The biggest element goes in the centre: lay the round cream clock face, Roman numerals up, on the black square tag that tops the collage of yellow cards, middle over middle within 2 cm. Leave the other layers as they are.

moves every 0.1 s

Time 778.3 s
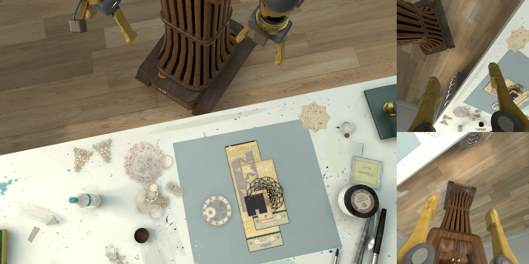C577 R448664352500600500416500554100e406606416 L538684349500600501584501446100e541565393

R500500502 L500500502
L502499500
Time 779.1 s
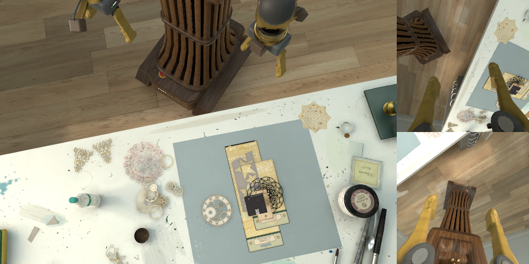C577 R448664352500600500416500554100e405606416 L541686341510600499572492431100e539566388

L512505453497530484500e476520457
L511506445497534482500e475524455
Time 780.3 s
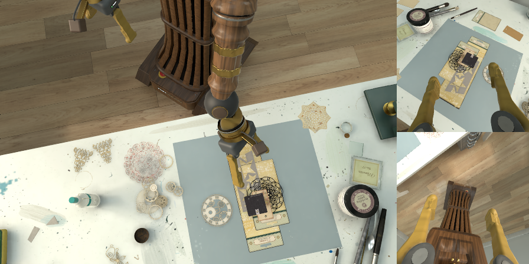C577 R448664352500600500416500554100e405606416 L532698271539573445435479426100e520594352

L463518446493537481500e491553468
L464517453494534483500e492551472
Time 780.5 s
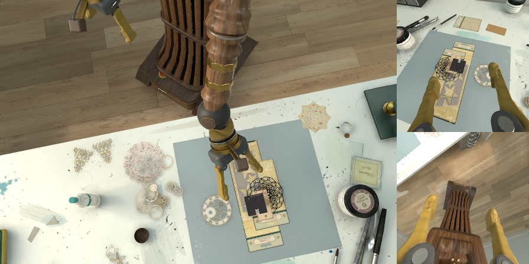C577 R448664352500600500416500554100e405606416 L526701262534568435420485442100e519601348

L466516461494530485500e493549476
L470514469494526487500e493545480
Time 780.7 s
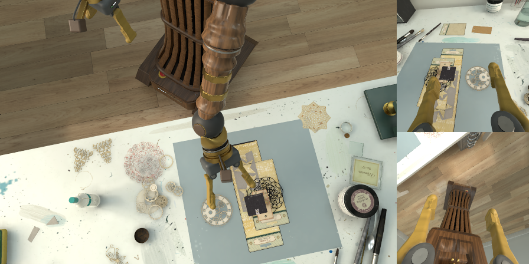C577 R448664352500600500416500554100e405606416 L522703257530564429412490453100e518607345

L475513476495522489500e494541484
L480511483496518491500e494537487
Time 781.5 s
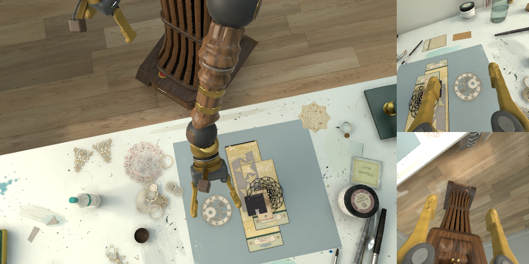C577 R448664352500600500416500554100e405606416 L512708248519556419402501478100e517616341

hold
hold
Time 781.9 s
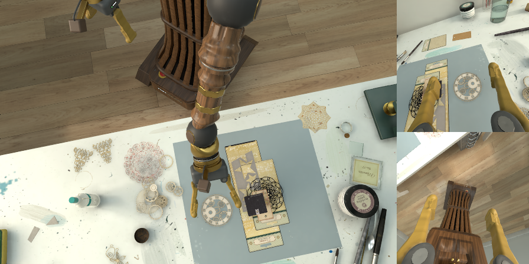C577 R448664352500600500416500554100e405606416 L512708248518556419402500478100e517616341

L505507498500500500460
L507517491500500500460
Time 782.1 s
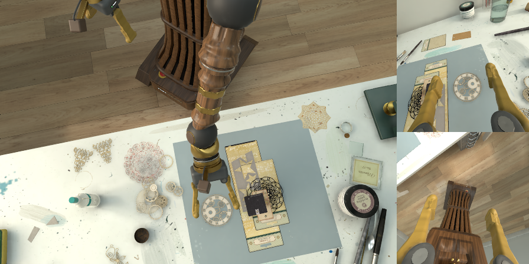C577 R448664353500600500416500554100e405606416 L512709247518556419402500478081e517617341

L508525486500500500468
L508530484
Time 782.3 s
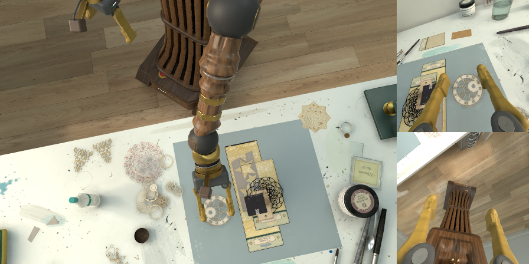C577 R448664352500600500416500554100e405606416 L513714243518557420402500478058e517622339

L507526487
L506521492
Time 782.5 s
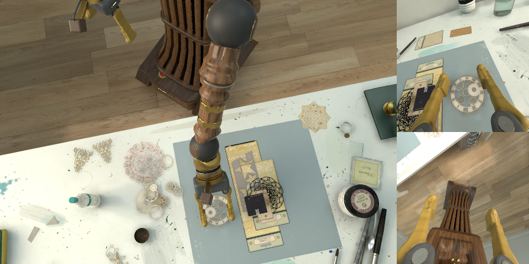C577 R448664352500600500416500554100e405606416 L514718240518557420402501478058e517628337

L504512497
hold
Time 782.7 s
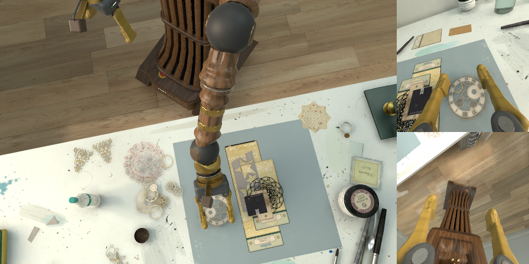C577 R448664352500600500416500554100e405606416 L514721239518557420402500478058e517632337

hold
L504499505
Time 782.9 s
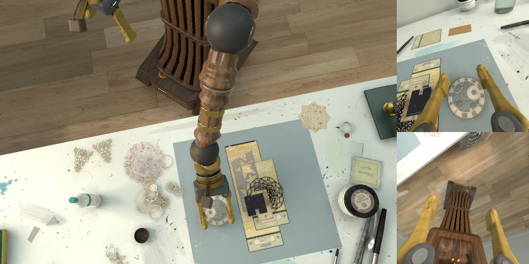C577 R448664352500600500416500554100e405606416 L514721239518556419402500478058e517632337

hold
hold
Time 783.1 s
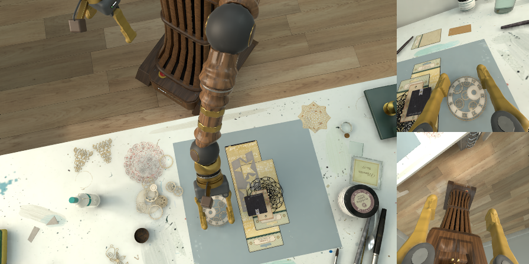C577 R448664352500600500416500554100e405606416 L514721239518556419402500478058e517632337

L508506502499500500466
L511512500
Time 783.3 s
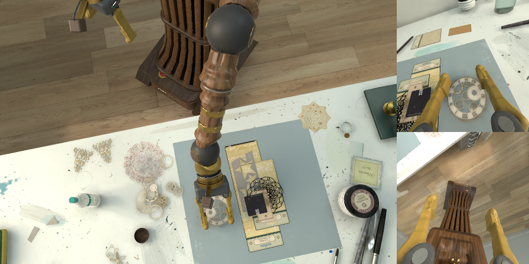C577 R448664352500600500416500554100e405606416 L514721239518556419402500478054e517633337

L511516500e506535495
L508513502
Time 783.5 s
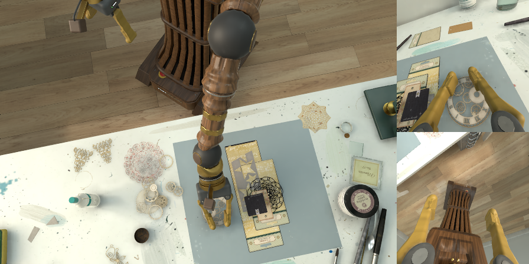C577 R448664352500600500416500554100e405606416 L516725237518556419402500478024e518636336

L506508505
hold
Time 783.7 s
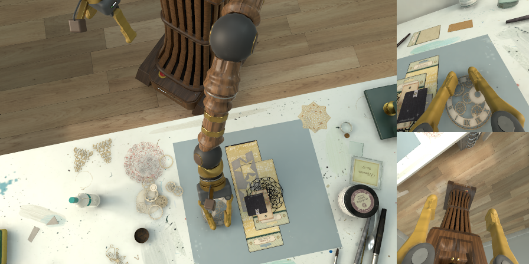C577 R448664352500600500416500554100e405606416 L516726237518556419402500478024e519638335

hold
hold
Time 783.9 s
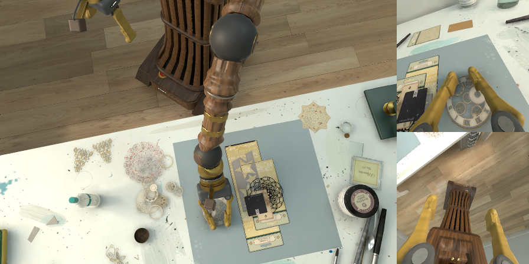C577 R448664353500600500416500554100e405606416 L516726237518556419402500478024e519638335

L504500508
L503500511
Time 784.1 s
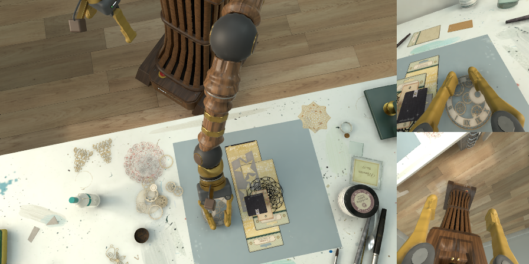C577 R448664352500600500416500554100e405606416 L516726238518556419402500479024e519638335

L501499517
L500500524
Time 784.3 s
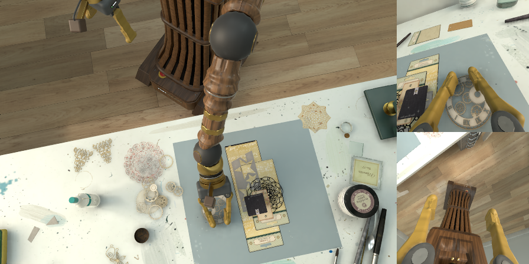C577 R448664352500600500416500554100e405606416 L515726239518556419402500479024e519637336

L498500532
L496500538
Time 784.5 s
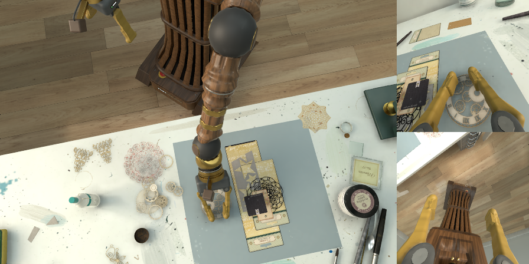C577 R448664352500600500416500554100e405606416 L514726244518556419402500479024e518634336

L495500541500500500500
L494500542
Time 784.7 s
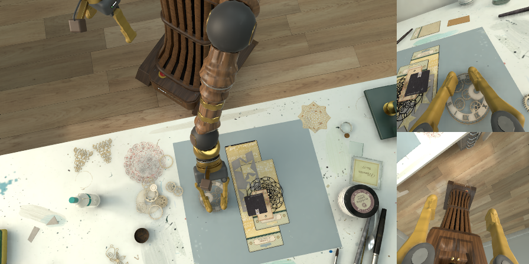C577 R448664352500600500416500554100e405606416 L513726250517555419402500479024e517631337

L494500542
L493500542
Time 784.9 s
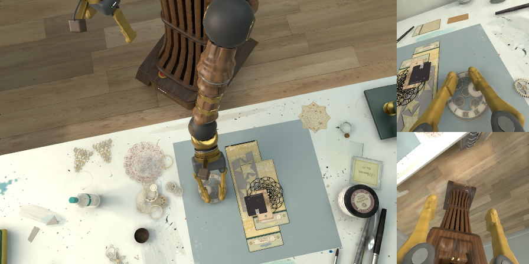C577 R448664352500600500416500554100e405606416 L511726257517555418402500479024e516628338

L493501543
L494501543
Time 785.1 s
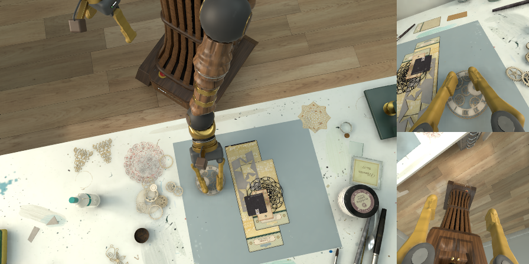C577 R448664352500600500416500554100e405606416 L510726263517555418402500479024e514625339

L494501543
L494501543
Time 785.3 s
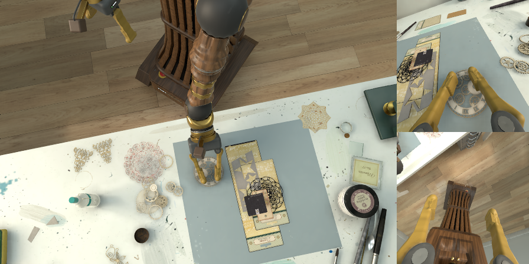C577 R448664353500600500416500554100e405606416 L508726270517555418402500479024e512623341

L493501542
L493501543
